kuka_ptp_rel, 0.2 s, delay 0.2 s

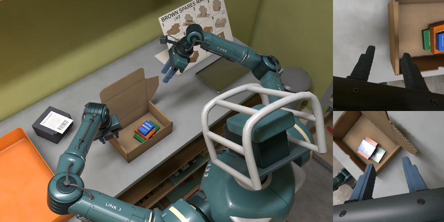R joints 90 43 -68 86 -81 83 -10, 556 -159 251, 24 45 -86, 82 -57 -7, 44. L joints 108 35 -111 90 106 -69 35, 529 144 132, 11 -15 -98, -28 -95 11, 44. Torso joints 334. Base. Camera -105 413 1131, 46 -41 -79, -65 -76 1

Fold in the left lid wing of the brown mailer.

R: PTP_REL {A1 0.08, A2 -4.75, A3 2.97, A4 -10.16, A5 4.82, A6 2.58, A7 -14.37}
L: PTP_REL {A1 -0.76, A2 5.21, A3 3.11, A4 -1.98, A5 7.06, A6 1.40, A7 -22.33}
SET_torso({t1 -2.5})
